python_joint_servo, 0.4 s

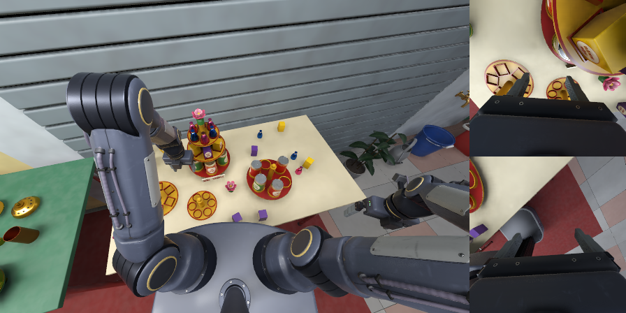R joints 32 -9 -24 129 -21 44 -24, 177 -440 220, 0 0 -100, -32 -95 0, 110. L joints -28 41 -42 113 11 32 -16, 418 229 131, 0 0 -100, -2 -100 0, 74. Torso joints 572. Base. Head 0 56. Camera 43 -1 794, 56 0 -83, 0 -100 0
right.servo_j([0.557, -0.154, -0.421, 2.247, -0.365, 0.769, -0.424])
right.gripper.move(0.110)
left.servo_j([-0.495, 0.718, -0.725, 1.976, 0.198, 0.561, -0.276])
left.gripper.move(0.074)
torso.move(0.572)
base.move(0.000, 0.000, 0.000)
head.move(0.000, 0.979)

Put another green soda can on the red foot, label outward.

right.servo_j([0.558, -0.152, -0.422, 2.249, -0.367, 0.766, -0.422])
left.servo_j([-0.194, 0.744, -0.650, 1.735, 0.135, 0.668, -0.592])
torso.move(0.573)
base.move(0.000, 0.000, -0.001)
head.move(-0.001, 0.978)
